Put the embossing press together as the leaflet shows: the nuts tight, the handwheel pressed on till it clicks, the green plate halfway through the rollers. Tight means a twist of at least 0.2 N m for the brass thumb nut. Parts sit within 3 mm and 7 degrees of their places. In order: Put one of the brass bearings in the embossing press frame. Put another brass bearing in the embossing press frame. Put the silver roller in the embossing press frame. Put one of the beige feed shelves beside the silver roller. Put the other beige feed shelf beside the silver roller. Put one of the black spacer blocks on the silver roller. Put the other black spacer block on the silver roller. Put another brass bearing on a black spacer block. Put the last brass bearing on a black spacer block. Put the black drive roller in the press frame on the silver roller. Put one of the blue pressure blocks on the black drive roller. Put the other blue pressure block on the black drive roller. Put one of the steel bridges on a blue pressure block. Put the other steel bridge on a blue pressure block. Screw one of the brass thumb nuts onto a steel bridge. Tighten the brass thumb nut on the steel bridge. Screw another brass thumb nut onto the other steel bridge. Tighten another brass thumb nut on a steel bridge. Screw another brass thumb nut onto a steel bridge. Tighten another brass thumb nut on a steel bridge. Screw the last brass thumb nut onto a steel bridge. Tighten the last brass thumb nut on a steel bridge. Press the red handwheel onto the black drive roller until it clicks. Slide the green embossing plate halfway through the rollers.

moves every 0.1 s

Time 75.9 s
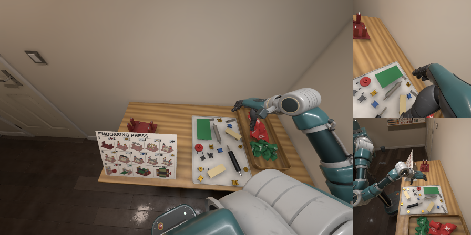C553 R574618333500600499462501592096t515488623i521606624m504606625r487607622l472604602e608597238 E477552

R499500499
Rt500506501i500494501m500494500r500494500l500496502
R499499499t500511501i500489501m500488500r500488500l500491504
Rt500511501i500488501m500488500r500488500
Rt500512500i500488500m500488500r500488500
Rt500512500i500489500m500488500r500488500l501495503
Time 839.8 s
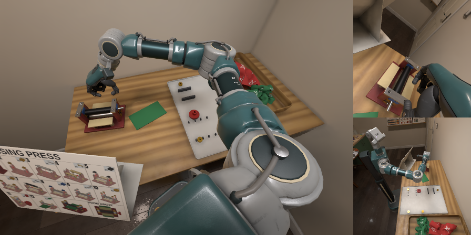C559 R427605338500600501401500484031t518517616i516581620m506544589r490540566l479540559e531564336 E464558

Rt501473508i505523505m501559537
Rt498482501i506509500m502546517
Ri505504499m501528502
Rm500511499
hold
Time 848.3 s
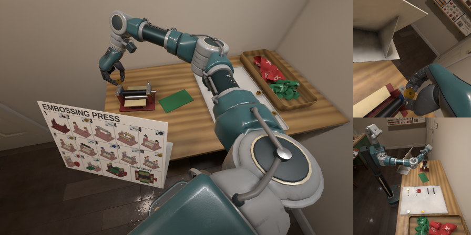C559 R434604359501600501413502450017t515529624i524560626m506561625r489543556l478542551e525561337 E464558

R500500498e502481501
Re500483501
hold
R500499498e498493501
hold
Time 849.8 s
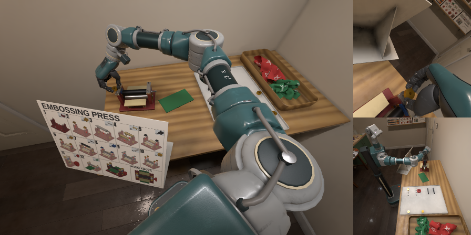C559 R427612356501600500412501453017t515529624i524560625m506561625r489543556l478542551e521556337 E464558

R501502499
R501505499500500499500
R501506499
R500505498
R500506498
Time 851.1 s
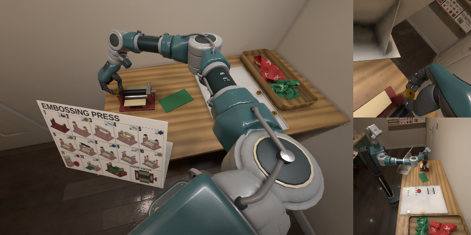C559 R427616356501600500412501453018t515528625i524560626m506562625r489543556l478542551e520559337 E464558

R500503499t500499500
R499503498t500498500i500502500m500502500
R497501497t500498500i500502500m500502500
R496499496t500495500i500507500m500507500r500499501l500499501
R495499495t500492499i500511500m500510500l500500503
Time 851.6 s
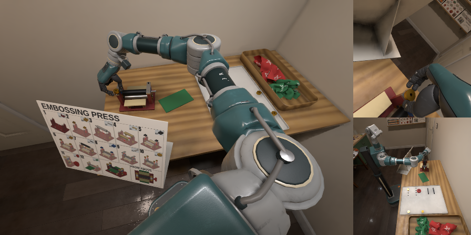C559 R426617355501600500412501453030t515522625i524566626m506567626r490543556l478542551e520559336 E464558

R494499494t500493499m500508500r500498506l500499504
R496499490t500495499r500499504l501498506
R498499486r500499507
R497499485t501501500r500499505l501500502e501496500
R493499487t501503500r500499503l500500502
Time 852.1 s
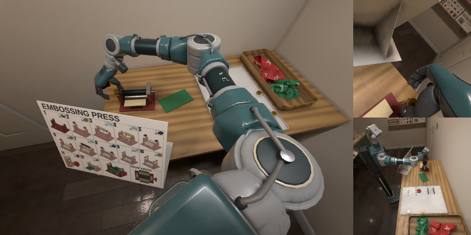C559 R424618350501600500412501453045t515513624i524573626m506573626r490540565l478540558e519559336 E464558

R489499491t501505500r500500502
R488501496t500506500
R487500501t498507500l501499501
R489500506t496507500
R492499510t493506500
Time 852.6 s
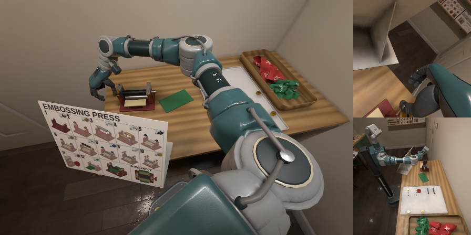C559 R419618350501600500412501453037t521521624i524573626m506573626r490541566l479539560e514559336 E464558

R497500514t491503500
R503501514t490498500
R509501513t492494500
R513501508t495491501
R515501503t499488501
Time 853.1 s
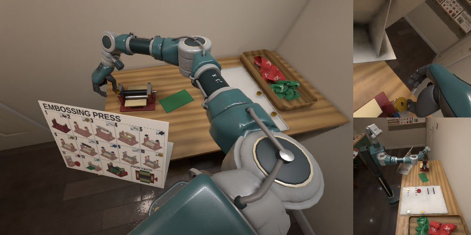C559 R421617355501600500412501453032t508526623i524573626m506573626r490540566l479539560e514560335 E464558

R515501497t502487501
R513500492t506489501
R508499487t508494501
R503499486t507499501e507497501
R497500487t505502500
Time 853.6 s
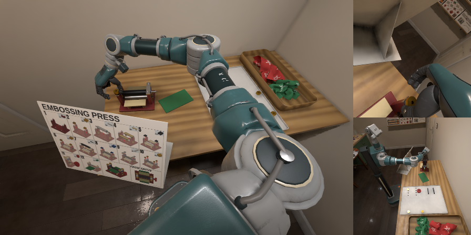C559 R425618351501600500412501453046t515513625i524573626m506573626r490540566l479539560e519559336 E464558

R494500489t502505500
R490500492t500506500
R488500496t499506500
R488499501t498506500
R489499506t496507499
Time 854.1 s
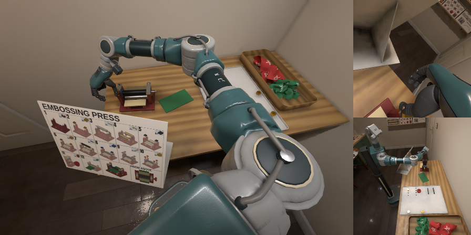C559 R420618349502600500412501453040t521518625i524573626m506573626r490540566l479539560e515559336 E464558

R492499510t493505499
R497500513t491502499
R503501514t490497500
R508501512t492494501
R513501508t494490501
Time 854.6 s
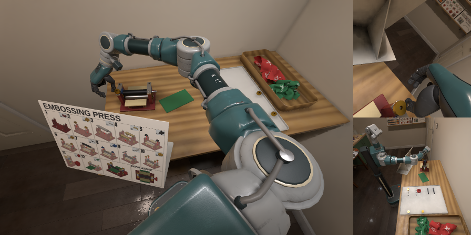C559 R420617355501600500412501453030t510528623i524573626m506573626r490540566l479539560e513560335 E464558

R515501503t498488502
R515501497t502487502
R513500492t506490501e515497502
R508499487t508494501
R503499486t507499500
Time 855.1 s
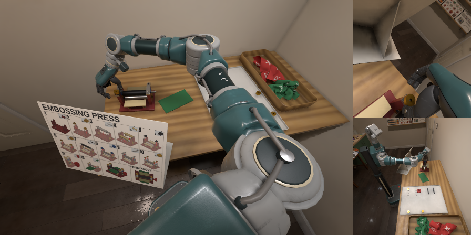C559 R425618352501600500412501453046t513513625i524573626m506573626r490540566l479539560e519559336 E464558

R497501487t504502500
R494500489t502505500
R490499492t500506500
R488499496t499506500
R491499498t498507499
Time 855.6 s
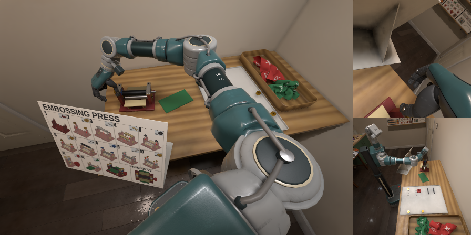C559 R421618349502600500412501453043t519515625i524573626m506573626r490540566l479539560e517559336 E464558

Rt496507499
Rt495506499
Rt494504499
Rt494502499
R498500501
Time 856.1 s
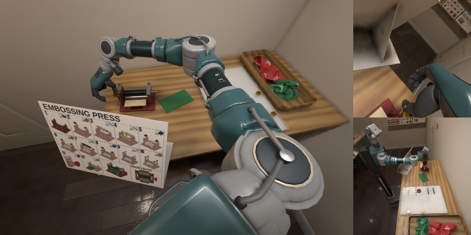C559 R421618349502600500412501453036t517523624i524573626m506573626r490540566l479539560e516560336 E464558

R494500504t494499500
R493500508t494498500
R495500512t493496501
R500500514t494494501
R505500513t494491501
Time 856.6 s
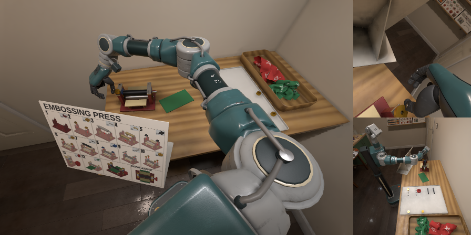C559 R419618353501600500412501453032t512526624i524573626m506573626r490540566l479539560e512560335 E464558

R510501510t497489501
R514501506t499488501
R515500501t503488501
R513500495t506491501
R510499490t507496500e511496503
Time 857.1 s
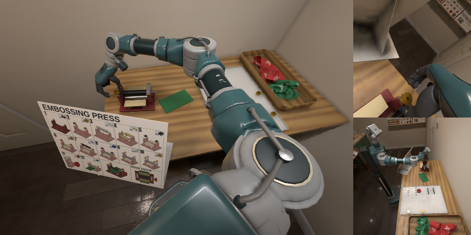C559 R424618354501600500412501453046t512513625i524573626m506573626r490540566l479539560e517560336 E464558

R505499488t505502500
R501499487t503505500
R497500488t501507500
R493500489t500508500
R489499493t500508500
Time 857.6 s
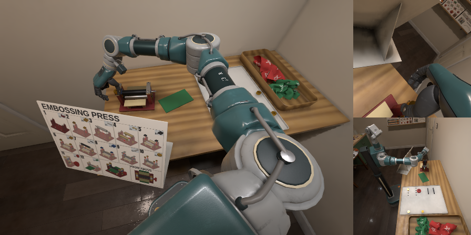C559 R423618349502600500412502453043t517516625i524573626m506573626r490540566l479539560e519558336 E464558

R486499497t499509499
R486499502t497508499
R488500506t495512499
R490499509t491516498
R494499512t489518498
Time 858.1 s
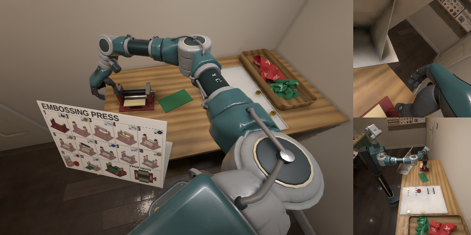C559 R419618352502600500411502454046t528513625i524573626m506573626r490540566l479539560e512559336 E464558

R498500514t484519497
R504500513t482514497
R512501509t484502499
R516501503t490495501
R515501496t495489502
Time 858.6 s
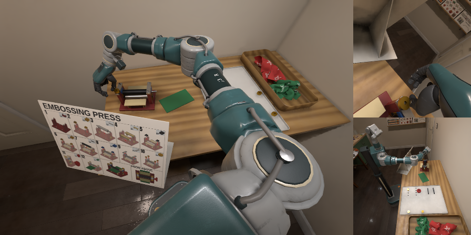C559 R423617355501600500412501453019t505540619i524573626m506573626r490540566l479539560e515560335 E464558

R513501492t499483504
R511501488t505478505e511497502
R508501486t510475506
R504502486t515473506
R500504488t519473506
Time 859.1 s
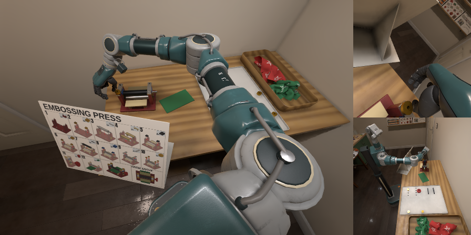C559 R423617350500600501412501452028t496531619i524573626m506573626r490540566l479539560e520558336 E464558

R496504492t524473506
R494504495t527475505
R494505500t530478503
R496506503t530482502
R500506507t530486501
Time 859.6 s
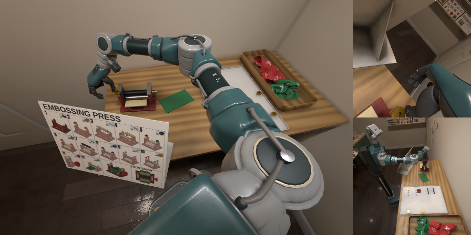C559 R418616351501600502413501451043t509516624i524573626m506573626r490540566l479539560e514559335 E464558

R504506509t527489500
R509506509t524490499
R514507507t520490499
R518506504t517488499
R520506500
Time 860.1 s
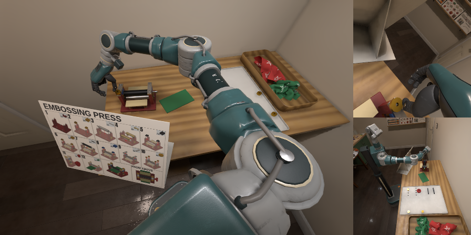C559 R421617355501600501412501452032t519526623i524573626m506573626r490540566l479539560e514560335 E464558

R520505496t515481501
R519505494t514480501
R514502496t511489500e510498502
R508500502t494506501e504498501
R504499504t488512501
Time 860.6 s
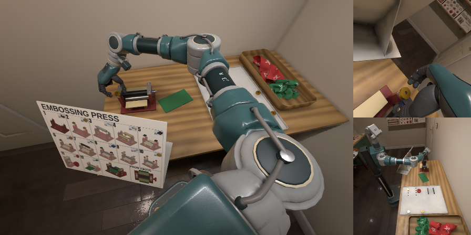C559 R427618355501600500412501453049t528509625i524573626m506573626r490540566l479539560e520559336 E464558

R504500503t488513500
Rt490508499
hold
hold
hold
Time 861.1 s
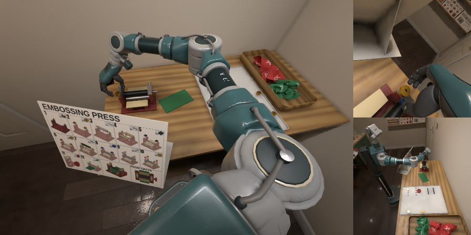C559 R428618356501600500412501453038t515520624i524573626m506573626r490540566l479539560e521559336 E464558

R504499493t499504500i500495500m501495500
R508499488t500509500i500489500m501489500
R508498490t500511500i500489500m500489500
Rt500506500i500494500m500494500
Rt500504500
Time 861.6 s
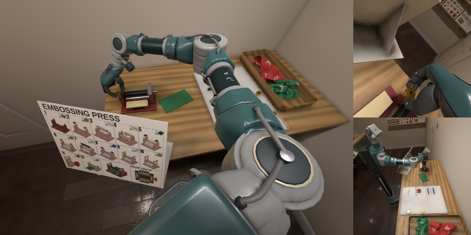C559 R430618353501600500412501453021t515528625i524564626m506564626r490540566l479539560e524559337 E464558

Rt502515495i498490497m499491496r500500499l500500499
Rt504531487i497483493m499483492r500500497l501500497
Rt505537482i497480491m499481490
Rt504533485i497481493m499483492r500500497l501501497
Rt503529488i497484494m499485493r500500497l501500497
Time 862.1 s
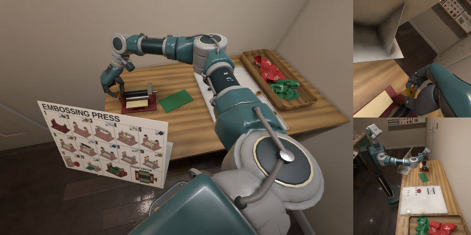C559 R430618353501600500412501453015t515531624i525561625m505562625r490540562l479539556e524559337 E464558

Rt502521492i497489496m500489495l500500498
Rt502516494i497491497m501491496r500500497l500500498
R500499499500503500500t501512496i498493498m501493497l500500498
R500499499501518500500t501512497i498494498m500494498r500501497l500501498
R501499499501533500500t501513496i498493498l500501498e522486502
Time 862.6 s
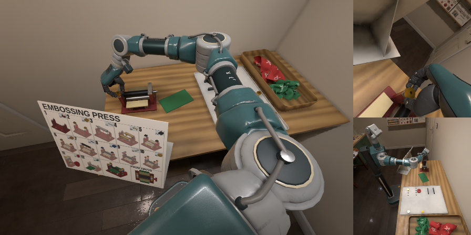C559 R430618353502600501405502468017t515529624i524562625m506562625r490541558l479540553e527558337 E464558

R501499498500539500500t501516495i498492497m500493497r500501498
R500500498500537500500t501519494i498490497m500490496r500501498l500501499
R500500498500535500500t502522492i497487495m500488494l500501499
R500499498501534500500t503527490i497485495m499486494r500501499l500501499
R501499498500535500500t503525490i497486495m499487494r500502499e501501500
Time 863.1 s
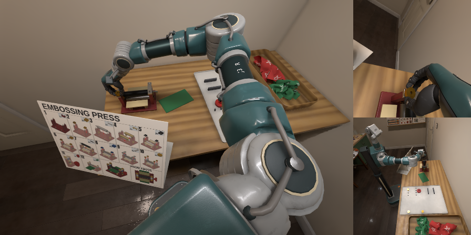C559 R430617353502600501405501531016t515531624i524562625m506562625r490542556l478541551e533548337 E464558

R501499499500538500500t504529488i497484494m499485493e498515501
R500499499500540500500t504527489i497485494m500485493
R500499499501528500500t503525490
R500499499501513500500t502524491m501487494
Rt501521492i497487496m501489495
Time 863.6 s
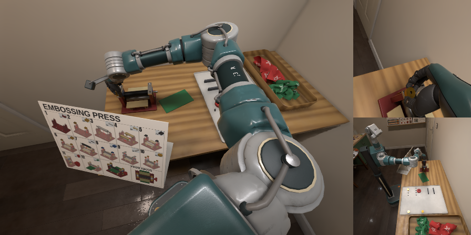C559 R430618353501600501428500570016t516531624i524562625m506562625r490543556l478542551e530552337 E464558

Rt500514496i498491497m500492497
R500499499500501500500
R500499499500513500500t500516495i498490496
R500499499500527499500t501518494m500491496e481500500
R500499498500534499500t500516495i498490497
R500499498500536500500
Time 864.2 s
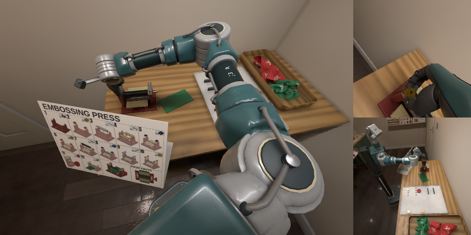C559 R430617353501600500453500588016t515530624i524562625m506562625r490543556l478542551e524552337 E464558

R500499499500537500500t501518494i497489497e470500496
R500499499501535499500
R500499498501523499500
R500499498500510500500t500517494i498490496
hold
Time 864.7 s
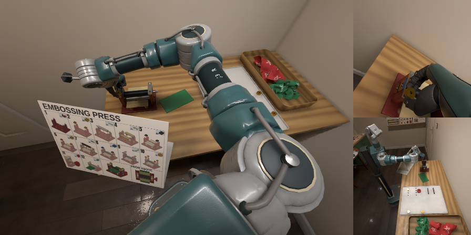C559 R430617353501600501498499600017t515530624i524562626m506562625r490543556l478542551e513553335 E464558

hold
R500499498500517499500t501522492i498487496m500489495
R500499497500534499500t502527489i497484494m500486493
R499499497501543500500t502529488i497483494m500485493e461508487
R499498497501541500500t502525490i497485494m500487494
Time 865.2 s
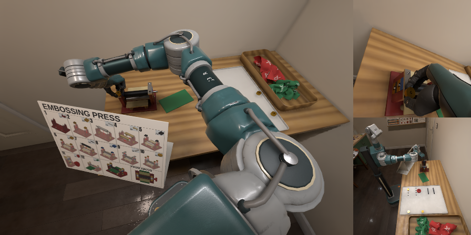C559 R430618353501600501537499593016t515531624i525561625m506562625r490543556l478542551e503556332 E464558

R500498497500526500500t502527489i496484494m500486493
R500499497500510500500t502525490i496486495m499487494
Rt502523491i497487495m499487494
Rt502521492i497487495m499488495
R500499497499502500500t501519493i497488495m500489495
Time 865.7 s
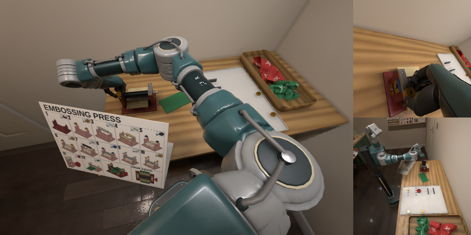C559 R430618353501600501558498582016t515531623i525562625m506562625r490543556l478542551e497558330 E464558

R500499498499517500500t501518494i497488496e485495493
R499499498500533500500e471493486
R499499498500541500500t501522492i497486495m500488495e466497482
R499498498500540500500
R500498498500526500500t502523491m500487494
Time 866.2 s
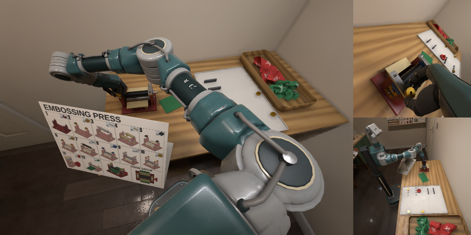C559 R430618353501600501591498541016t514531623i524562625m506562625r490543556l478542551e486557324 E464558

R500499497500511500500i497486495
hold
hold
Rt504524491i497485494
Re496490498
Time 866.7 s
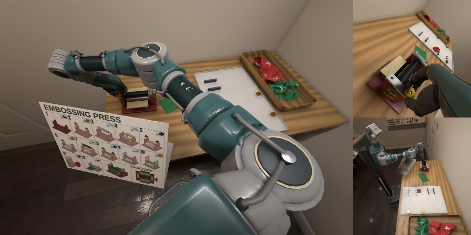C559 R430618353502600501595498532016t514531623i524562625m506562625r490543556l478542551e484558322 E464558

Re494481497
hold
R499499497t503525491
hold
R499499496
hold
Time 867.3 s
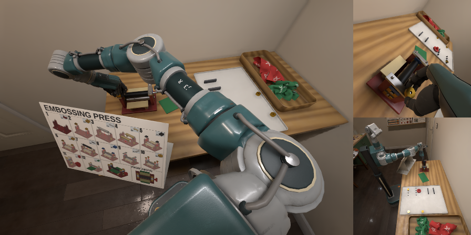C559 R430619353502600501595498532016t515531624i524562625m506562625r490543556l478542551e483554322 E464558

Re489475491
R499500496499499500500t503523492e474448476
R500499496499502500500e476458475
R500499497499517501500e480493481
R500500498500532501500
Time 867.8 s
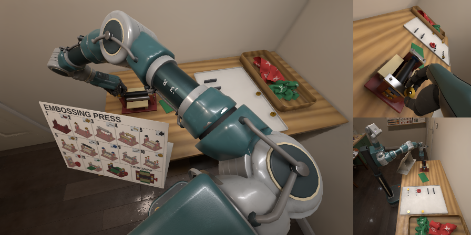C559 R430618354501600501599499517016t515531624i524562625m506562625r490543556l478542551e475540315 E464558

R500500498500533500500
R500499498499526500500
R500499497500521501500
R502500497500521501500t507523492i497486495m499487495
R501499497500514500500
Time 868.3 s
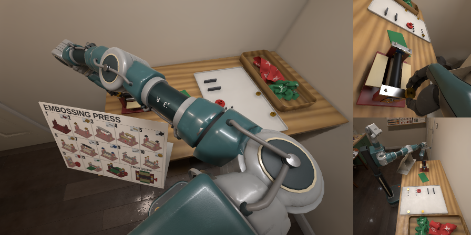C559 R430618354501600501596499473016t510531624i524561625m506563625r490543556l478542551e469554310 E464558

R500499496500506500500t509522492i498487496
Ri498488496m500488495
Rt509520493
R501499497t508516495i497489496m499490496e504495503
Rt503507498i499495498m499496498e501496502
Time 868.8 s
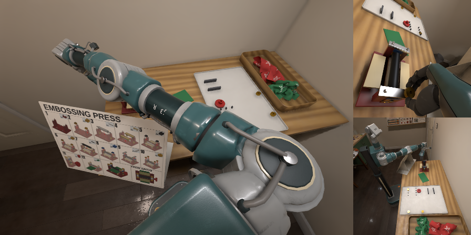C559 R430617354501600501596499471017t512531624i524562625m507563626r490543556l478542551e466559307 E464558

Rt499500500i501500500m499500500
R501499498t499499500i500501500m500501500
Rt500498500i500501500m500501500
Rt500498500i499502500m500502500
Rt501496500i500504500m500504500
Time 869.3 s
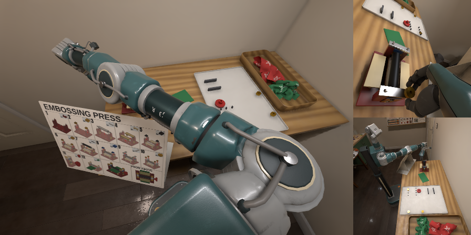C559 R430617354501600501596499471023t511528624i525565626m506566626r490543556l478542551e466559306 E464558

Rt502493500i499509499m500509499r500499502l500499501
Rt503494500m500506499r500498506l501498505
Ri499504500r500498504
Rr500498506l501498504
Rr500499505l500499504
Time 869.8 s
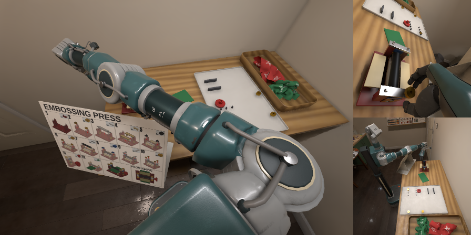C559 R430617354501600501596499471036t514522624i524573625m506573625r490540562l479539556e466559307 E464558

Rt501499501l500500504
R502499497
Rr500500501
R501499497500494500500
R501499497500485500500
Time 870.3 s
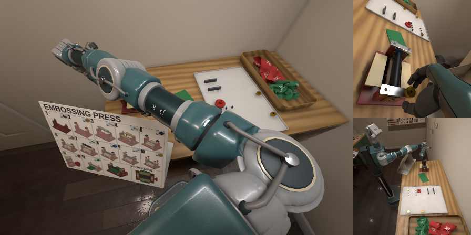C559 R430617354501600501597499477037t515521625i524573625m506573625r490540565l479539559e467557307 E464558

R502498497500480500500e516465516
R502499497500479500500
R501499498500477500500e514483511
R501500498500467500500e520483517
R501499498500458500500e530485523
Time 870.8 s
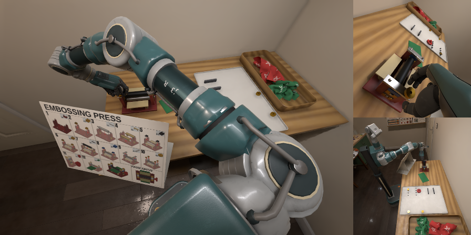C559 R431618354501600501597499525037t515521625i524573625m506573625r490540566l479539559e475542316 E464558

R500498498500453500500e535491525
R500498498500452500500e536495524
R499498499501451501500e538496523
R499499499501451501500e540500522
R500499499501452500500
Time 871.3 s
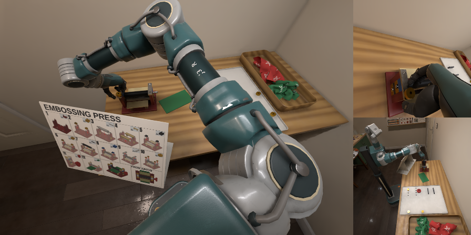C559 R430618354501600501543499590037t515521625i524573625m506573625r490540566l479539559e494538328 E464558

R500499499500457500500
R500499498500473500500
hold
hold
hold
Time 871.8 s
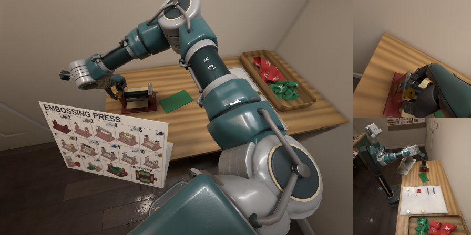C559 R430617353501600501512499599037t515521625i524573625m506573625r490540566l479539559e504537332 E464558

hold
R501500499500500500500
hold
hold
R500500499t500501500
R501501498t500507500i500494500m500494500
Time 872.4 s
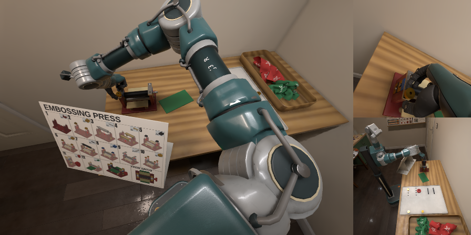C559 R430618354501600501512499599036t515521625i524572625m506573625r490540566l479539559e504537332 E464558

Rt500512500i500488500m500489500
R501500498t500506499i500497500m500498500
Rt502521493i499490497m500491496r500500498l500500498
Rt504535485i497483494m499485493r500500497l501500497
Rt506543477i497478491m499479490
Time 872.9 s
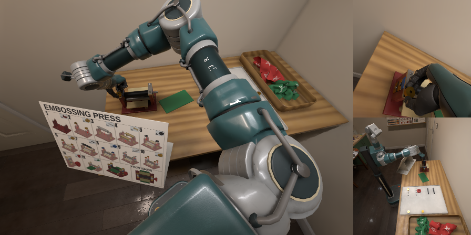C559 R431618353501600501512499599016t515532623i523564625m506563623r490540563l479539557e504537332 E464558

Rt506541478i497478491m499482492r500500497l501501497
Rt507541477i497478491m499482492r500500497
Rl500500498
Rt506539479i496479492m499483492r499500497l500500498
Rt506536482i496481493m499485493l500500498
